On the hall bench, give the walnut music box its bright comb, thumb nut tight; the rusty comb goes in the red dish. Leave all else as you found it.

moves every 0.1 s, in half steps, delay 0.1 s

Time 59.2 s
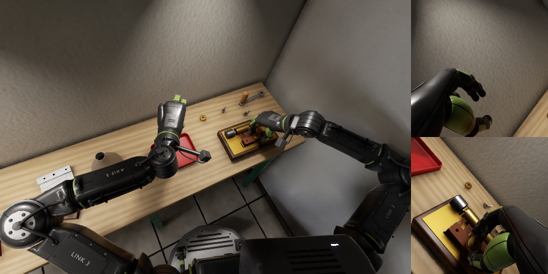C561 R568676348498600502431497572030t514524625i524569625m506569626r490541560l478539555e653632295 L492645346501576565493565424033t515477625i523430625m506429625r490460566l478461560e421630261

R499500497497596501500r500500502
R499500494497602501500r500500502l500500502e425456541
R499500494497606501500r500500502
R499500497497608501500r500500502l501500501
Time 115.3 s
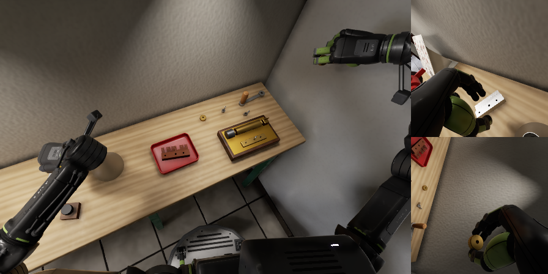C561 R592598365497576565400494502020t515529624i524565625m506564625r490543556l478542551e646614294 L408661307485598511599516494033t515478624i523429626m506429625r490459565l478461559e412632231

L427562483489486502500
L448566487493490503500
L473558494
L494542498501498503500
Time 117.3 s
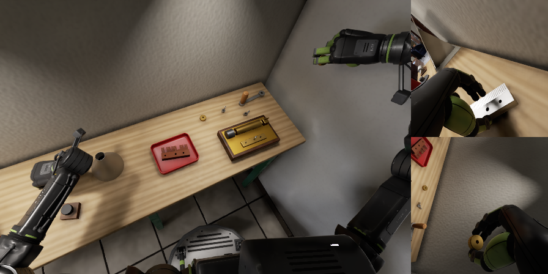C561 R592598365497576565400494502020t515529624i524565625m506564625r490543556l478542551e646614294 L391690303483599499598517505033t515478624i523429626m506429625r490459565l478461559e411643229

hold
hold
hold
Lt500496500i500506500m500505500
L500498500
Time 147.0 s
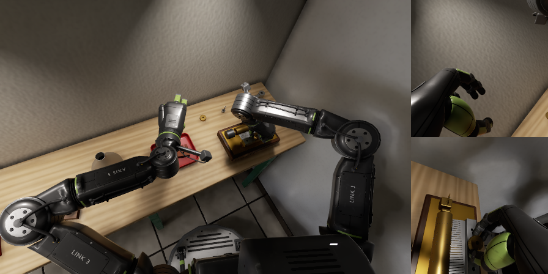C561 R568677348500600501600500498020t514529624i523564625m506564624r490543556l478542551e603608309 L492646347501576565494564424042t515481624i524425626m506425625r490460566l478461559e422629262

hold
R504498498500492500500t502511497i500496499m500497499
R502498497500478500500t501504499i500498500m500499500
R503496495501440498500t500499500i500501500m500501500
R501496496501402498500t499497500i499503500m500503500e553476478
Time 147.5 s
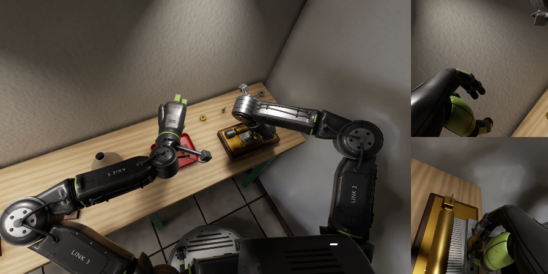C561 R568677348501600500599499512021t515528624i524565625m506564624r490543556l478542551e604608308 L492646347501576565494564424042t515481624i524425626m506425625r490460566l478461559e422629262

R501494496499386497500t499497500i500503500m500504500
R502494497502384497500t499498500i500502500
R504494501501382498500m500501500e605506469
R503494502501382498500t500498500r500500501
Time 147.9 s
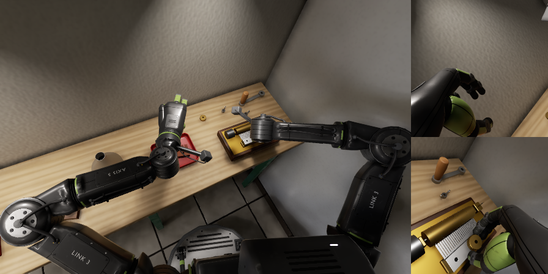C561 R568677347501600502557498582028t515525624i524569625m506568624r490543556l478542551e619605303 L492646347501576565494565424042t515481624i524425626m506425625r490460566l478461559e422629262

R503494502503388499500t500499500i500499500r500499502l500499501e608536464
R503496502503392499500i500499500m500501501r500499504l500499503
R503496502502402501500i500501500r500497504l500499503
R502498501500416500500i500501500r500499506l501499505e556538477
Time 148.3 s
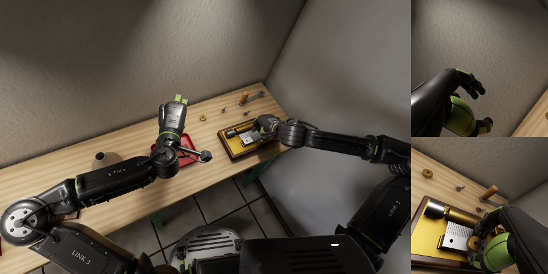C561 R568676348500600503477497597029t514524624i524568625m506568625r490541559l478541553e642612296 L492646347501576565494564424042t515481624i524425626m506425625r490460566l478461559e422629262

R501498503500422500500
R499498502500424500500r500501503l500500503
R498500499500424500500r500500502l500500502e521560509
R498498496502424501500r500500502e514578519
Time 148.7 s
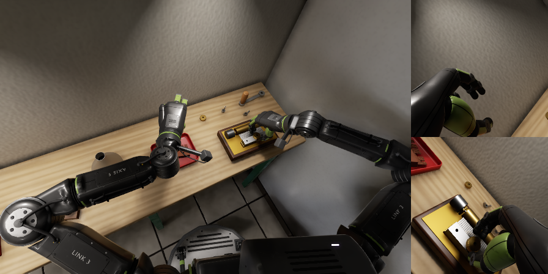C561 R568676348499600502426498568030t514524624i524569625m506569625r490541564l478540558e651620293 L492646347501576565494564424042t515481624i524425626m506425625r490460566l478461559e422629262

R499500497502418501500t501500500e499588531
R499500497500410500500l501500501e477584542
R501504496501404498500
R501504498502394494500m500501500
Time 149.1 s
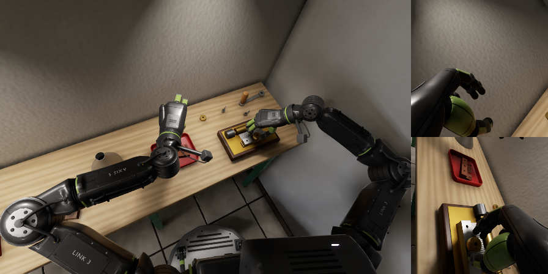C561 R568677348497600500401497510030t515524624i524569625m506569625r490540566l479540559e650637299 L492646347501576564494564424042t515481624i524425626m506425625r490460566l478461559e422629262

R502502501503400492500
R500502500502440497500l500499500
hold
R502498497
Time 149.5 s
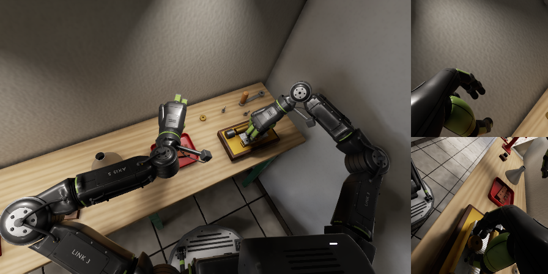C561 R568678348500600500410500456030t515524624i524569625m506570625r490540566l479539559e638642309 L492646347501576564494564424042t515481624i524425626m506425625r490460566l478461559e422629262

hold
Rt500505500i500496500m500495500
R500498500501504498500
R499498497501506498500t500505500i500495500m500495500
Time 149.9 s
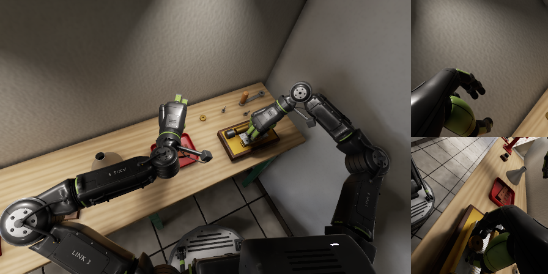C561 R568677348500600500410500456026t515526625i524567625m506567625r490540566l479539559e638642309 L492646347501576565494564424042t515481624i524425626m506425625r490460566l478461559e422629262

R499498497500508500500t499500500i500499500m500495500
R501498498500510500500t500505499i500498500m500498499
R501498498500514500500t501511497i499496499m500496498r500500498l500501498
R501498498499530502500t502513496m500496497r500500497l501500497
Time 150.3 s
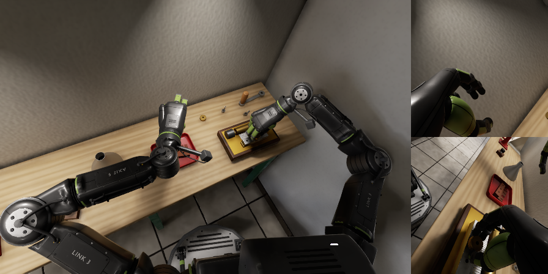C561 R568677348500600501407501462023t515527625i524565626m506565626r490540566l479539559e639642308 L492646347501576565494564424042t515481624i524425626m506425625r490460566l478461559e422629262

R499496497499568504500t502511497r500500497l501501497e553494463
R498494496500596507500t502511497i499495498m500495498r500500497l501501497
R499492497501598506500r500500497e554466452
R498492499501590503500t502512497i499494498m500494498r500500497l500500498
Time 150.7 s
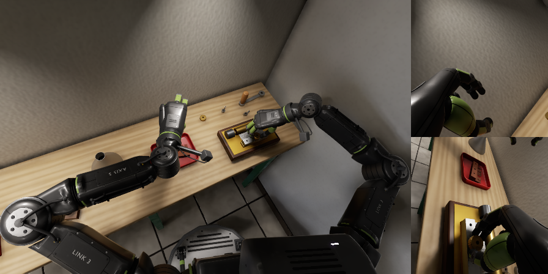C561 R568678348498600501401498515021t514529624i524565625m506565625r490540562l479540555e648641301 L493646347501576565494564424042t515481624i524425626m506425625r490460566l478461559e422629262

R498492499501586503500t503514497m500493498r500501497l500500498
R499492502501582503500t503515496i499493498l500500498
R501492503501582503500r500501497l500501498
R500492500501584503500t502515496l500501498e481462507
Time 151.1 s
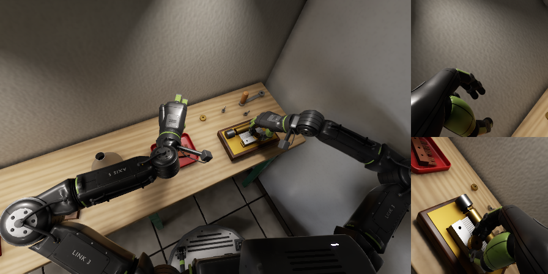C561 R568677348499600502429498571021t515529624i524565625m506564625r490541559l479540553e653633295 L492646347501576565494564424042t515481624i524425626m506425625r490460566l478461559e422629262

R500494500501586503500r500501498e467458517
R500494500500588500500
R499496497498600499500
R499498497497610501500e406458548
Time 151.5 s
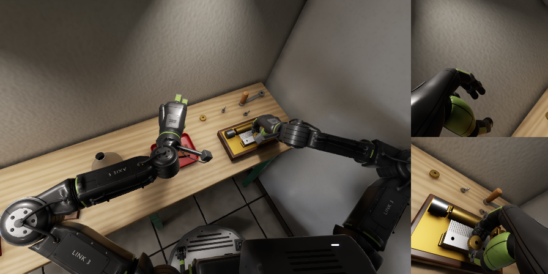C561 R568677348500600503487497599020t515529624i524565625m506564625r490542556l478541551e647626299 L492646347501576565494564424042t515481624i524425626m506425625r490460566l478461559e422629262

R499498497497616501500
R499498494498618499500e391470541
R499500494497618498500e385450522
R501500496496616499500e384434502
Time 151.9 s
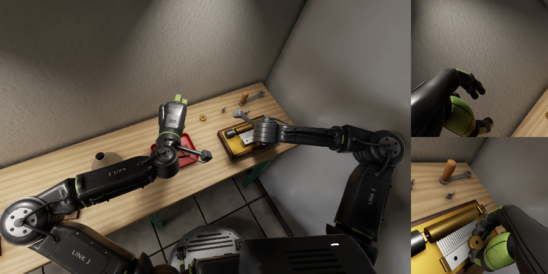C561 R568677348500600502558498581020t515529624i524565625m506564625r490542556l478541551e627619308 L492646347501576564494564424042t515481624i524425626m506425625r490460566l478461559e422629262

R502500497499618502500e396452498
R504500498501610503500e415476498
R503500499499568502500
Re483498501
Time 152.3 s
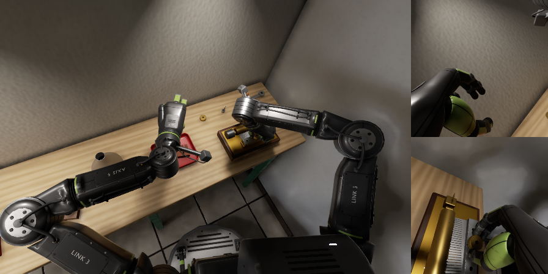C561 R568677348501600501600499503020t515529624i524565625m506564625r490542556l478541551e605608308 L492646347501576564494564424042t515481624i524425626m506425625r490460566l478461559e422629262

hold
R504500498
Rt502511497i499495499m500496499r500501499
R504500498500494500500t501504499i500498500m500499500r500501500
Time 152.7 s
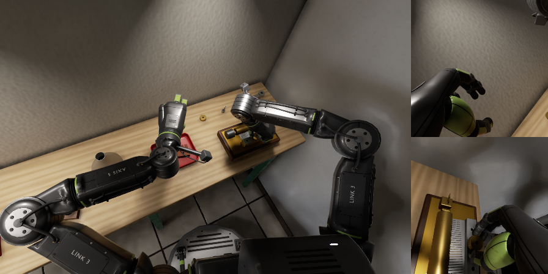C561 R568677347501600500600499499020t515529624i524564625m506563625r490542556l478541551e602608308 L492646347501576565494564424042t515481624i524425626m506425625r490460566l478461559e422629262

R504498498500480500500t500499500i500501500m500501500r500499500
R502496497500440500500t500497500i500503500m500503500r500499500
R501496496501402498500t499497500i500504500m500505500e553476478
R501494496501386498500i500503500m500503500
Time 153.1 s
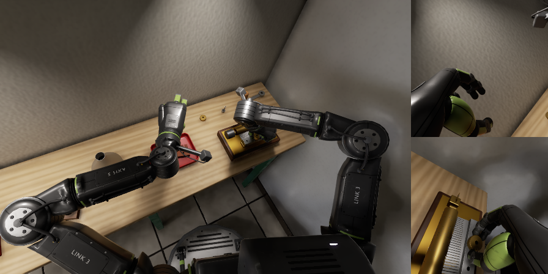C561 R568677347501600500595499530025t515526625i524567625m506566625r490542556l478541551e606607307 L492646347501576564494564424042t515481624i524425626m506425625r490460566l478461559e422629262

R502492497501384498500t500498500m500502500r500500501
R502492501501382498500i499500500m500501500r500499504l501498502e603504468
R503496502502384497500i500499500e610518465
R503496502503388499500r500500503l501498502
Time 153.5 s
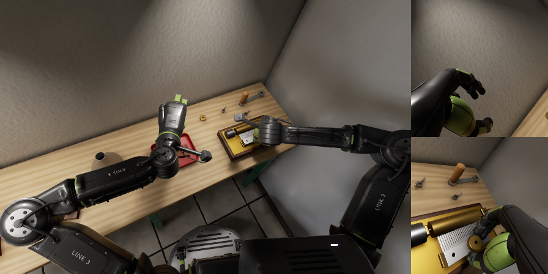C561 R568676347501600502537498593030t515524625i524569625m506568625r490541559l479540552e625605301 L492646347501576565494564424042t515481624i524425626m506425625r490460566l478461559e422629262

R503496502500392500500i500501500r500500503l500500504e600546466
R503498502500402500500i500501500m500501500r500500504l500500503
R503496502502414501500t500501500r499501503
R502498501500422500500r500500502l500500502
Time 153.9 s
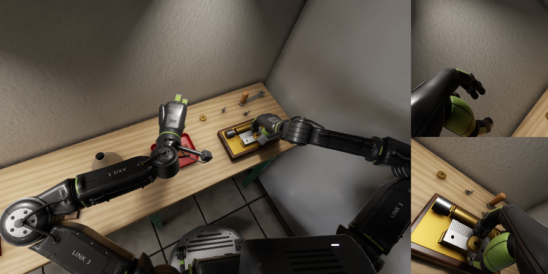C561 R568676348500600502461498592031t515524625i524569625m506569625r490541563l479539556e645613294 L492646347501576565494564424042t515481624i524425626m506425625r490460566l478461559e422629262

R500498500500424500500r500500502
R498498499502424501500l500500502e519554508
R497498498502424501500l500500502e510572521
R498500496500420500500r500499501e498586532
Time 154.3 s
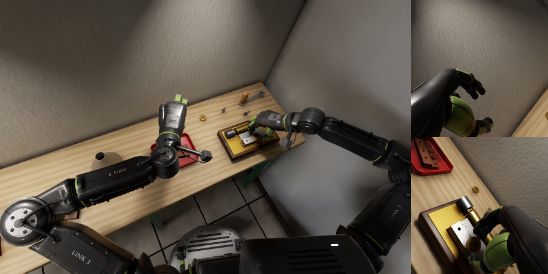C561 R568676348498600502417497556030t515524625i524569625m506570625r490541565l478539558e652623293 L492646347501576565494564424042t515481624i524425626m506425625r490460566l478461559e422629262

R501502496500412500500e478592543
R501504498501404498500e457580550
R503506499503394495500
R501504498502400494500
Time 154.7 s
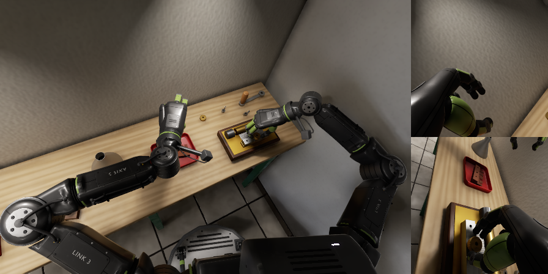C561 R568677348498600500400498492030t515524625i524569625m506570625r490540566l478539559e648641302 L492646347501576565494564424042t515481624i524425626m506425625r490460566l478461559e422629262

R498500499501440496500
R498498499502480497500
hold
hold
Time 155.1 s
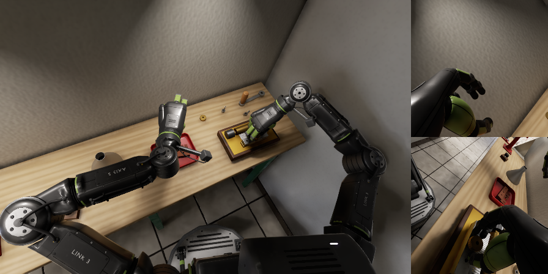C561 R568678348500600500410500456030t515524625i524569625m506570625r490540566l478539559e637644309 L492646347501576565494564424042t515481624i524425626m506425625r490460566l478461559e422629262

R501498498500504500500t500506500i500496500m500495500
R500498500500506500500
R501498498500506500500t500506500i500496500
R501498498500508500500t500500499i500496500
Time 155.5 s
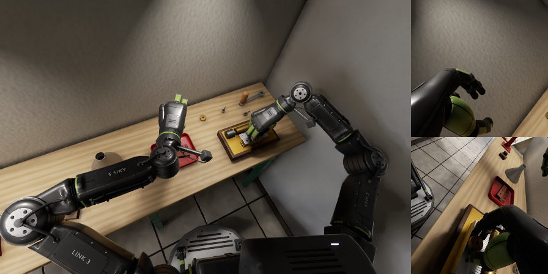C561 R568678348500600500409500458023t515528625i524566625m506566625r490540566l478539559e638644309 L492646347501576565494564424042t515481624i524425626m506425625r490460566l478461559e422629262

R501498498502514501500i500495500m500501500
R499498497501526503500t500506499i499499500m500498500
R499496497499560504500t501512498i499498499m500496499r500500498l501500498e548490467
R499494497499594504500r500500497
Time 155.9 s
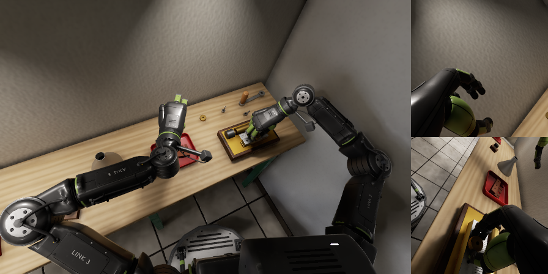C561 R568678348500600500403500474023t514527625i524564626m506566625r490540566l478539559e641644307 L492646347501576565494564424042t515481624i524425626m506425625r490460566l478461559e422629262

R499494497499600504500t502510498l501501497e559474451
R498494499499594504500i499496498m500496498r500500497
R497494501501588503500t502512497i499494499m500494498r500500497l501500498
R499494502501586503500t501513496i499494498r500500497l500500498
